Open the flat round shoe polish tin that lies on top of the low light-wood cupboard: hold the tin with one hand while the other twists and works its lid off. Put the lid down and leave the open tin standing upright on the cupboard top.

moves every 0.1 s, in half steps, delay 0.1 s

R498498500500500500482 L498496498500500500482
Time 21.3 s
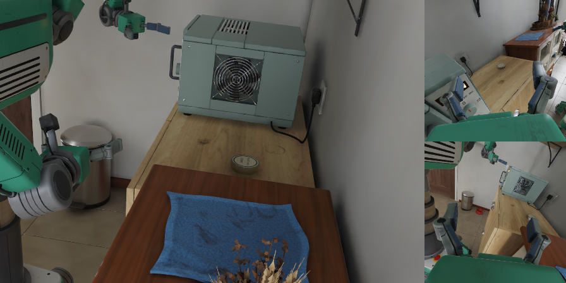C524 R450602462507507600599489494116e406530377 L463579615568507427426505433116e435498621

R507496507500504500500 L512488492502498502500
R523494522502508500500 L531474483507498507500
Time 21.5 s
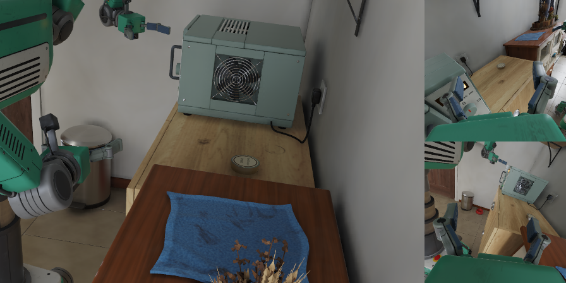C524 R450602462507507600599489494116e406530377 L463579614568507427426505432116e435498621

R540494537504512503500 L552456468510496512500
R553494546504518503500 L566444457514496515500
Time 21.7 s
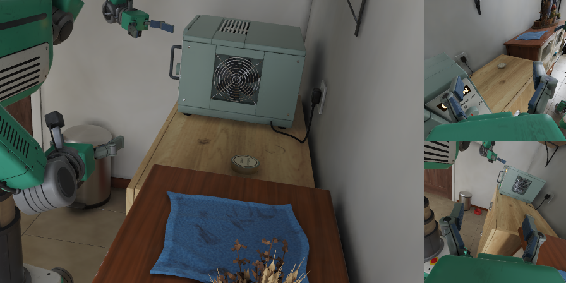C524 R454602466511506599599490489098e409532378 L470575612568513428427504432104e436494610

R560492551504520503500 L570444447514494515500e505468355
R562490555504522501500 L567452440512494514500e502482356
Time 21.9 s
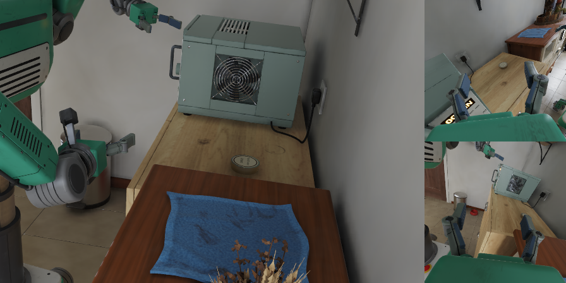C524 R461601472518505598598491482098e412534379 L477569606568521430428504431098e436490595

R563490558504522503500 L566474436510494514500e508498373
R561492559504522503500 L566502434510494514500e517512391
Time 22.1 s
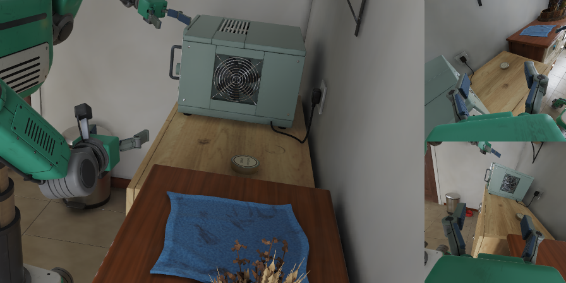C524 R467601478525504597597492475098e416537381 L484567600568527432429502430098e436489581

R563490560504522503500 L564526432510496512500e528522407
R563490558504522503500 L562546432510496512500e533530414
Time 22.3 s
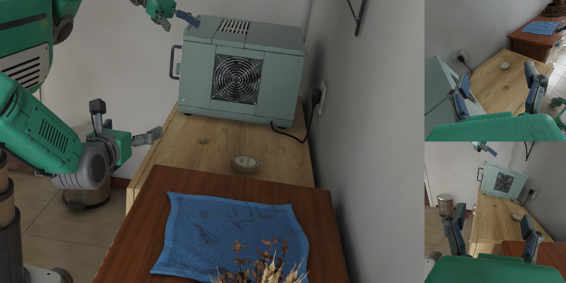C524 R474600484532503595595493468098e420539384 L491569593568533434430502429098e439491571

R563490558504522503500 L555556428510494512500e533536416
R563490560504522503500 L549560425512494514500e527540413
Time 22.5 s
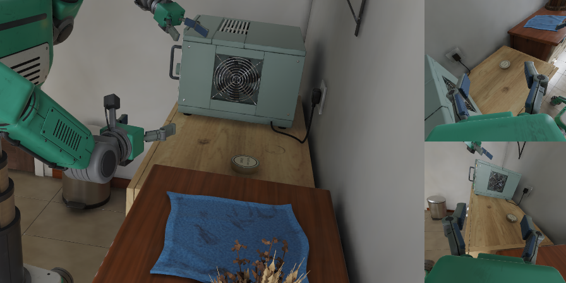C524 R479599488537502593593495463098e422541385 L496573587567537436430501428098e440493567

R563490560504522503500 L540562422512494514500e510528431
R563492558504522503500 L534566421512494514500e492510462
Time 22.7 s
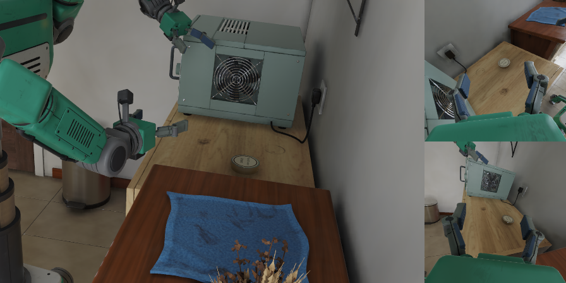C524 R488599496545501589589497455098e429544392 L502582577566544439432501427098e443498555

R561490557504522503500 L528568422512494514500e484496487
R561490557504522503500 L527568424513494517500e488494498
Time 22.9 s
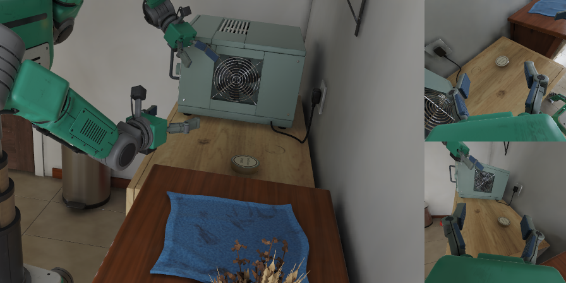C524 R494598502552501586586498448098e433545398 L506589569565550442434500425098e441497553

R556490552502520500500 L531568426515494517500e499498506
R547492543502518500500 L541566428515496517500e513502517
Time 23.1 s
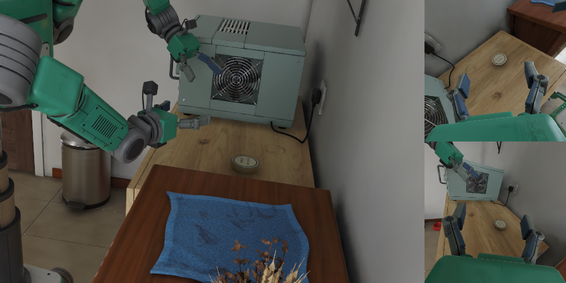C524 R500598507557500582582499443098e437545404 L509596561563557447435500424098e441497553

R530492527502512500500 L552564434513496518500e528514513
R512496512 L561560438513494518500e540522513
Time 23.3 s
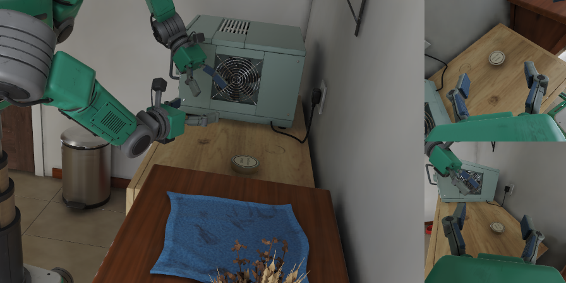C524 R504597511561500579579500439098e439545409 L514603554559563450436499423098e443498555

L565560440513494517500e547534496
L564562444514494515500
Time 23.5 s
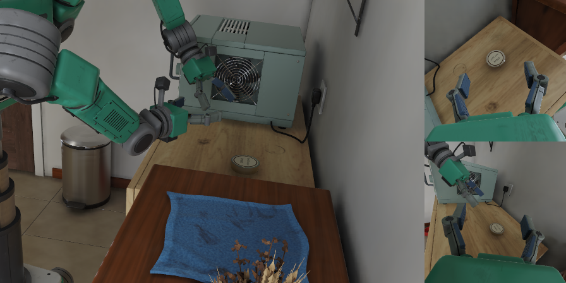C524 R505597511562500579579500438098e439545409 L521610548557569454438499422098e447501555

L559568449514496515500
L552572456512496514500
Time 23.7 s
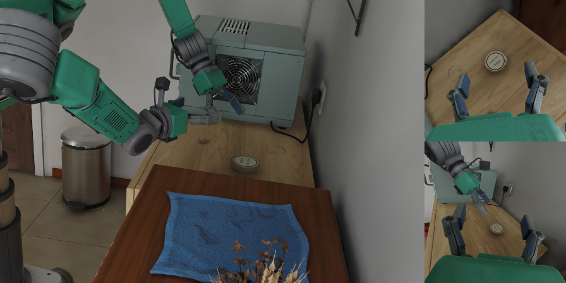C524 R505597511562500579579500438098e439545409 L526615544554573458439499421098e450503553

L544568467510496512500
L535560476509496508500
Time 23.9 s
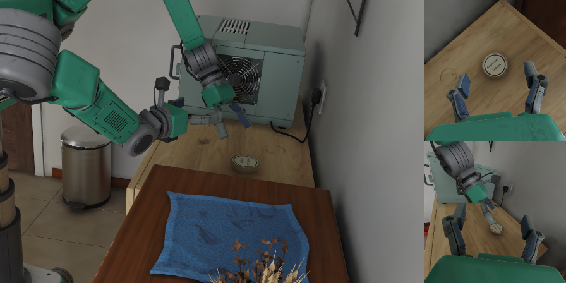C524 R505597511562500579579500438098e439545409 L532625538550578462440499420098e458512551

L523538486505498505500
L509516493
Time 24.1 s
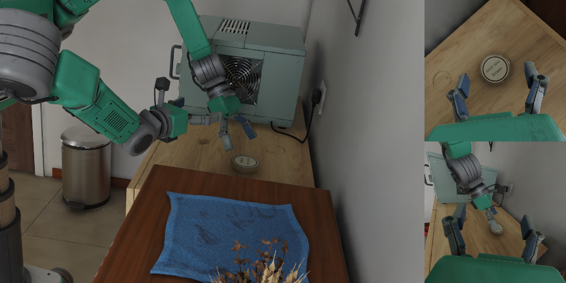C524 R505597511562500579579500438098e439545409 L535630536548580464441500419098e461516550

hold
hold
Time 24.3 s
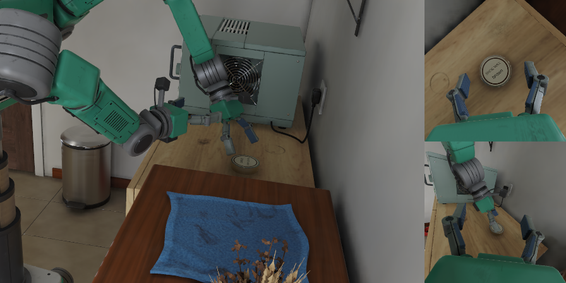C524 R505597511562500579579500438098e439545409 L536630536548580464441500419098e462516550

R498496500
hold
R498496500 L496496501
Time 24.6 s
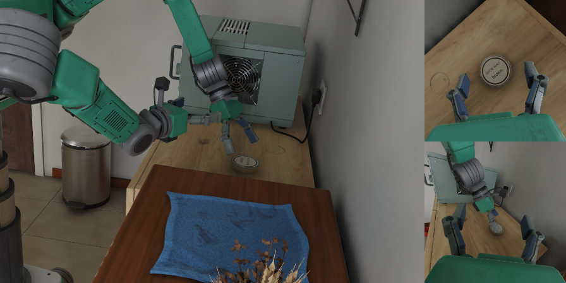C524 R505597511562500579579500438098e439545409 L536630536548580464441500419098e462516550

R496494499 L494494501
hold
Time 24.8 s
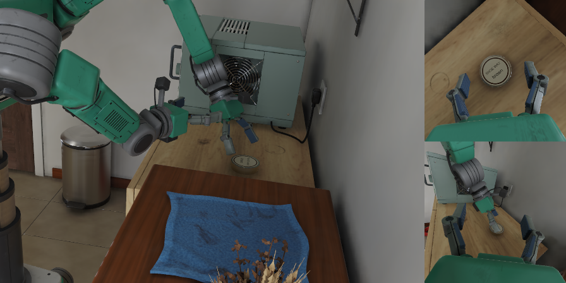C524 R505597511562500579579500438098e439545409 L536630537548580464441500419098e461516550

hold
hold
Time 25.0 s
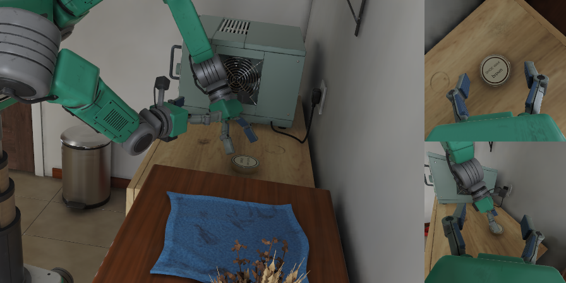C524 R505597511562500579579500438098e439545409 L535630537548580464441500419098e461516550

R498496500 L507514497
L515530496
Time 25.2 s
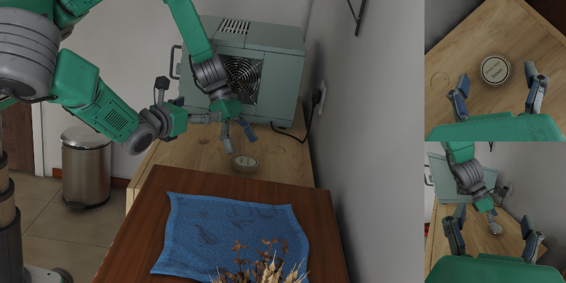C524 R505597511562500579579500438098e439545409 L536630537548580464441500419098e462517550

L517540495e527544486
L515536494e523542486
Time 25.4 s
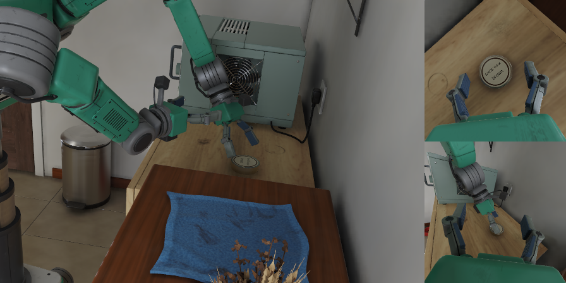C524 R505597511562500579579500438098e439545409 L538634536548580464441500419098e465521549

L507526495e516532489
L503514496500498498500e511522494
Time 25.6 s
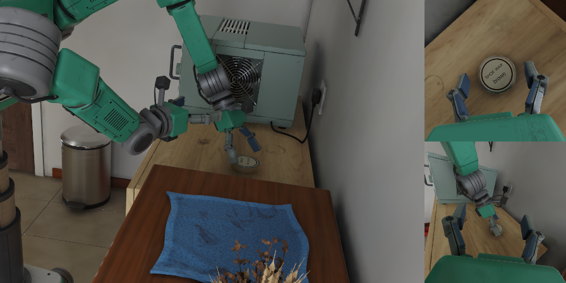C524 R505597511562500579579500438098e439545409 L539638536548580464441500419098e466524548

L498504498
L498500498
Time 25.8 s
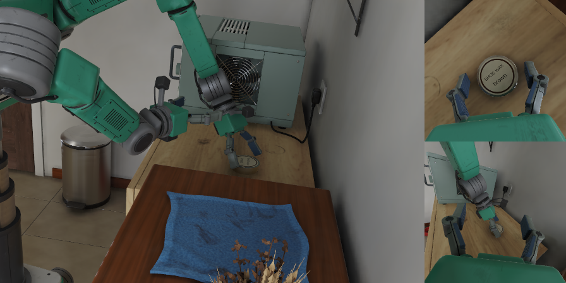C524 R505597511562500579579500438098e439545409 L540640535549580465441500419098e466525547

hold
L498496500500500500460
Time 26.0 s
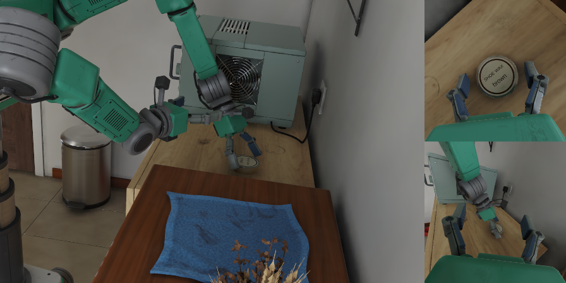C524 R505597511562500579579500438098e439545409 L540640535549580465442500419098e466525547

L498496500500500500460
L498496500500500500460
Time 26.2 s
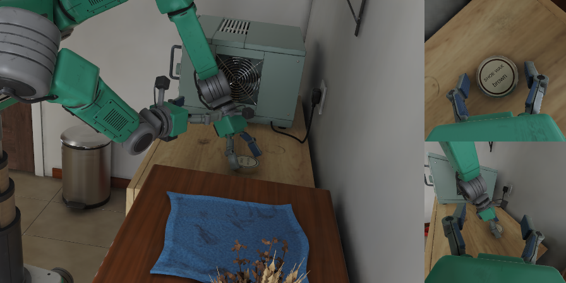C524 R505597511562500579579500438098e439545409 L540640535549580465442500419098e466525547

hold
L496496499500500500466
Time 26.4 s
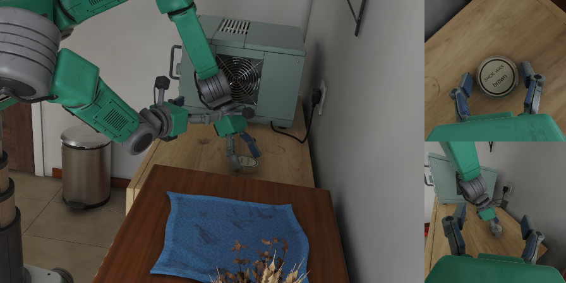C524 R505597511562500579579500438098e439545409 L540640535549580465442500419077e466525547

hold
hold
